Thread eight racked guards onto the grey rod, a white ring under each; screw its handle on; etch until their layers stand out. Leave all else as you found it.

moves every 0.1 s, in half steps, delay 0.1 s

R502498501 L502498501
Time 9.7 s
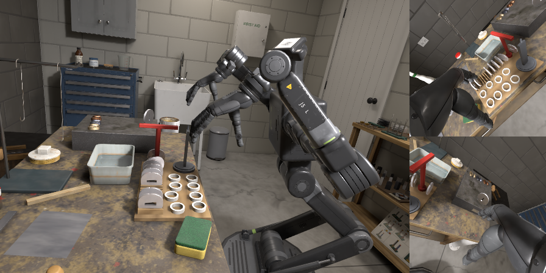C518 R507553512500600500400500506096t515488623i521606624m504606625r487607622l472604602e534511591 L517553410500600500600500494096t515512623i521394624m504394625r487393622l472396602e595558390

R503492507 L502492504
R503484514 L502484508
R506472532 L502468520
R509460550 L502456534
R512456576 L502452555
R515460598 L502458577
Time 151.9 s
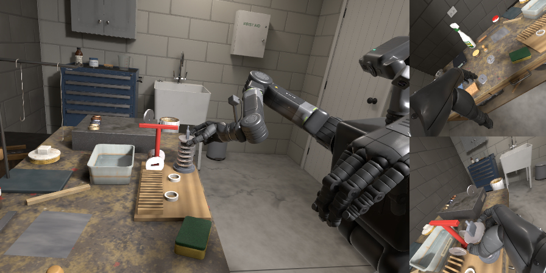C518 R498571457414548486484498599036t515512624i515581625m506545563r490542556l478541551e558528509 L560543326500600500599500516096t515512623i521394624m504394625r487393622l472396602e630529276

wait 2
R502498502
hold
Rt501509499i500491499
Rt499500500i500499500
Rt500499500i500501500
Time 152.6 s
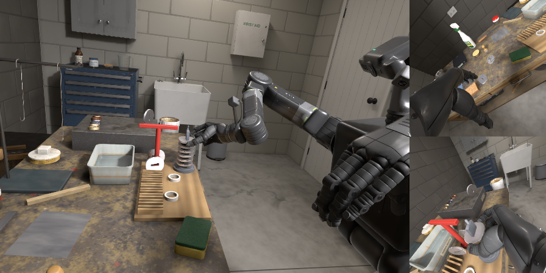C518 R498572457414548486484498599036t515512624i515582625m506545563r490542556l478541551e557528509 L560543326500600500599500516096t515512623i521394624m504394625r487393622l472396602e630529276

Rt500499500i500502500
Rt501498500
Rt501498500i501502500
Rt501493500i501507500m500499504r500500503l500499501
Ri500506500m500500506r500499504l501498505
Rm500500506r501497505l500499504
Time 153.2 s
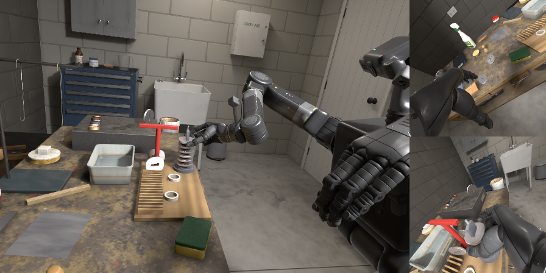C518 R498572457414548486484498599045t515506624i515588625m506544565r490542558l478541552e557528509 L560543326500600500599500516096t515512623i521394624m504394625r487393622l472396602e630529276

Rt500499500m500500506r500499505l500499503
Rm500499505r500500504l500500502
R502496502r500501503
R502484502m500500502r500500502l501500502
R502464502r500500502
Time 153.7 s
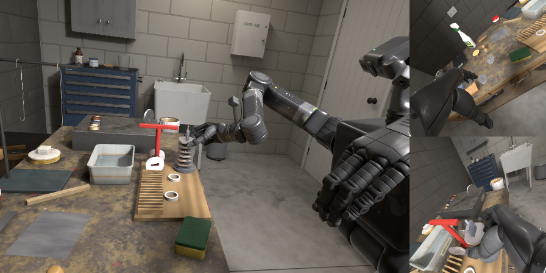C518 R498572457414548486484498599048t515504624i515590625m506543573r490541564l478540557e557528509 L560543326500600500599500516096t515512623i521394624m504394625r487393622l472396602e630529276

R501444496500500498500l500500502
R497428486499500496500
R490432463502500491500e497458468
R480450437503498485500e482452436
R472476408504498479500e471444404
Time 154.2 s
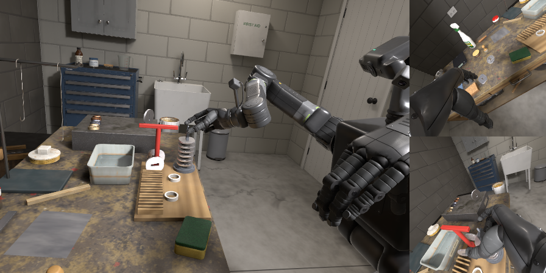C518 R497560454415551486483499599048t515504624i515590625m506544574r490540566l478540559e559522508 L560543326500600500599500516096t515512623i521394624m504394625r487393622l472396602e630529276

R466496391505498474500e463456387
R468514392506496470500
R473530414505494466500l501499501
R482552453506494460500
R490572494507494456500
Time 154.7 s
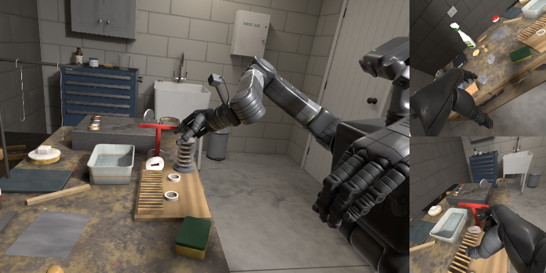C518 R490562429431571487480498598048t515504624i515590625m506544574r490540566l479539559e551515484 L560543326500600500599500516096t515512623i521394624m504394625r487393622l472396602e630529276

R497590523508494451500
R500598539506494452500
R502594538506494460500
R504582530504496471500
R504560518502498483500
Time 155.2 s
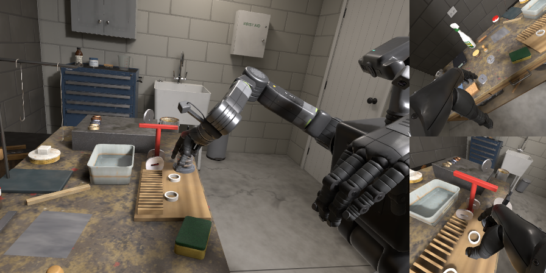C518 R490585434462592490475500597048t515504624i515590625m506544574r490540566l479539560e547524483 L560543326500600500599500516096t515512623i521394624m504394625r487393622l472396602e630529276

R504538509
R503518503
R502506502
R500500502
hold
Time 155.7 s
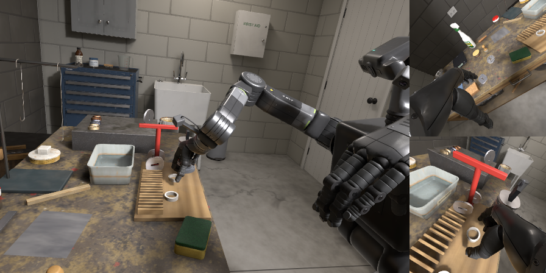C518 R491592436467594491475500597048t515504624i515590625m506544574r490540566l479539560e545528484 L560543326500600500599500516096t515512623i521394624m504394625r487393622l472396602e630529276

hold
R500504502t500503500i500497500
R500512502500498500500t500508500i500492500
R500518502t500512500i500488500
R500516502t500511500i500488500
R503510503t500510500i500488500
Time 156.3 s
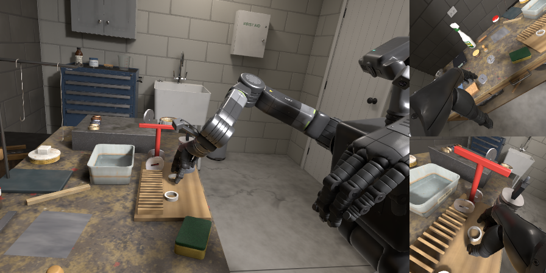C518 R490595436467594491474500597034t515513624i515580625m506544574r490540566l479539560e545529484 L560543326500600500599500516096t515512623i521394624m504394625r487393622l472396602e630529276

Rt500509500i500489500
Rt500509500i500495500
Rt500499500
R500500502502500500500t500504499i501493499m500500499r500500499l500501499
Rt500507498i501489497m500500497r500500497l501500497
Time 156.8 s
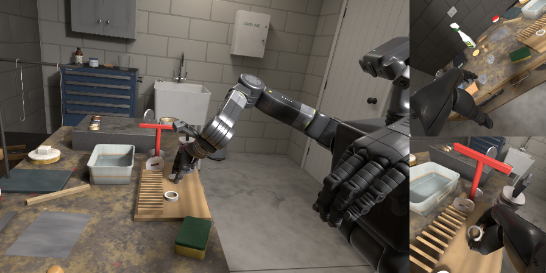C518 R491595436467594491474500597022t516520625i515571626m506544574r490540566l479539560e544530484 L560543326500600500599500516096t515512623i521394624m504394625r487393622l472396602e630529276

Rt500508498i501490498
Rt501510498i501491498m500500497r500500497l501500497
Rt500507499i500496499m500500497r500500497l501500497
R502496502t500504500i500498500m500500497
R500486502m500500497r500500497l500501498
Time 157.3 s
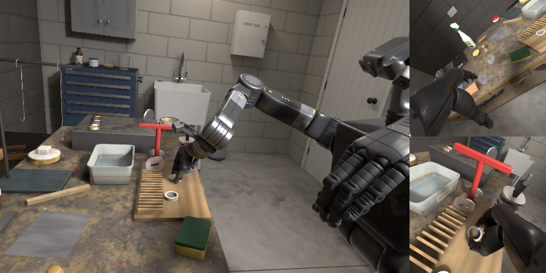C518 R490596436467594491474500597021t515520624i515568625m507544569r490540562l479539555e544530483 L560543326500600500599500516096t515512623i521394624m504394625r487393622l472396602e630529276

R502468502500498502500r500501498
R509438496500492502500t500506499i501494499e516464509
R520414488500484500500e523452513
R531398475500470500500e531444520
R543396470500458500500
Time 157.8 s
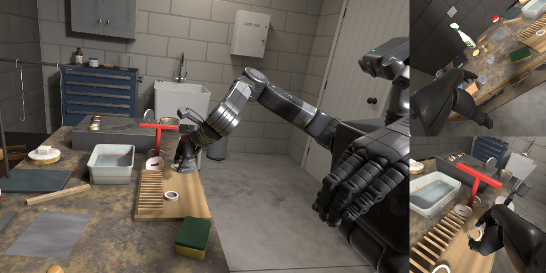C518 R493583434468594489467499594021t515520624i515569626m507544567r490541559l479540554e547524485 L560543326500600500599500516096t515512623i521394624m504394625r487393622l472396602e630529276

R540398487500452500500
R532408516500452498500
R512422557498454498500i501493498
R497432591498456500500
R487442609500462500500
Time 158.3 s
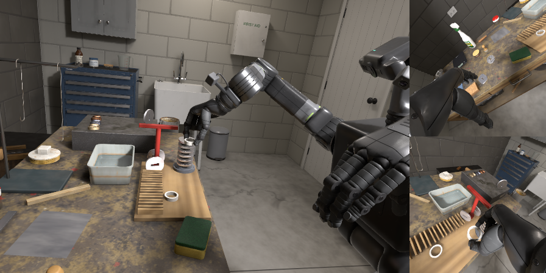C518 R499562436475594478434500575021t515520624i515568625m507544567r490541559l479540554e557516498 L560543326500600500599500516096t515512623i521394624m504394625r487393622l472396602e630529276

R486450607500466500500e566528596
R490468586500474500500t501508499
R493486561500482502500t501509499i501492499m500501499r499501499l500501499
R497500531500490502500t501510499i501491499m500501498r499501498
R499506513t500506499i500494499
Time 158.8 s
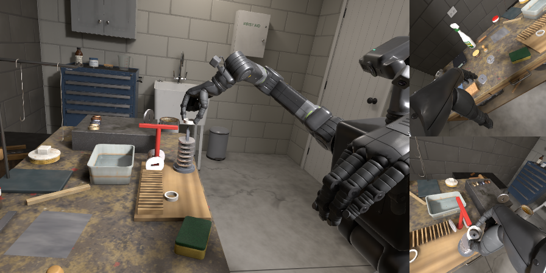C518 R496554456480594472419500559021t516520624i515568625m507544567r490541559l479540554e570522520 L560543326500600500599500516096t515512623i521394624m504394625r487393622l472396602e630529276

Rt500505499r500501500
Rm500500501r500500501
R502498500500500500500l500499501
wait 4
R502498500
hold
hold
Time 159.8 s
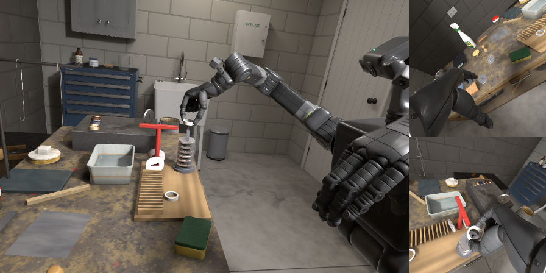C518 R496555457480594472418500557021t516520624i515568625m507544566r490542559l478540554e571524521 L560543326500600500599500516096t515512623i521394624m504394625r487393622l472396602e630529276

hold
R502504500
R502512500
R502522502
R500528502
R500530502
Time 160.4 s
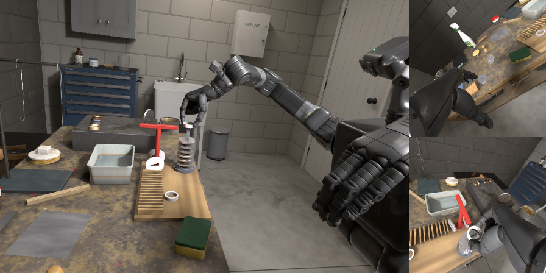C518 R496558457480594472418500557021t516520624i515568625m507544566r490542559l478540554e570525521 L560543326500600500599500516096t515512623i521394624m504394625r487393622l472396602e630529276

R502528500
R502530502
R502532500
R502528502
R502520500
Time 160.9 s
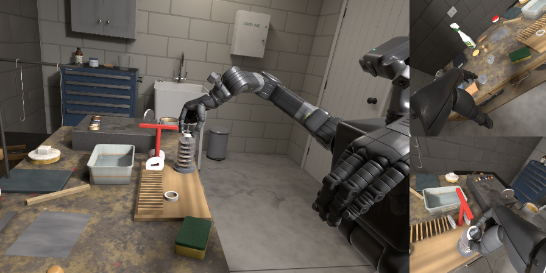C518 R496565457480594472418500557021t516520624i515568625m507544566r490542559l478540554e570528522 L560543326500600500599500516096t515512623i521394624m504394625r487393622l472396602e630529276

R502510502
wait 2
R502498500
hold
Rt500503500i501497500
R502498500500502500500t500501500i500499500
R502498502500506500500t500499500i500501500
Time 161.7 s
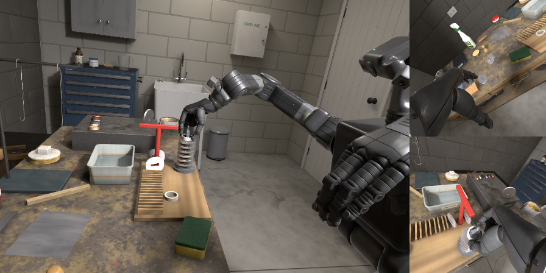C518 R496568457480594472418500557021t516520624i515568625m507544566r490542559l478540554e570529523 L560543326500600500599500516096t515512623i521394624m504394625r487393622l472396602e630529276

R502498502500506500500t500498500i500501500
R502500502500506500500t500497500i500502500
R502500500500506500500t500497500i500503500
R502500500500506500500t500492500i500511500m500500502r500500502l500500502
R502498500500506500500t500488500i500515500m500499505
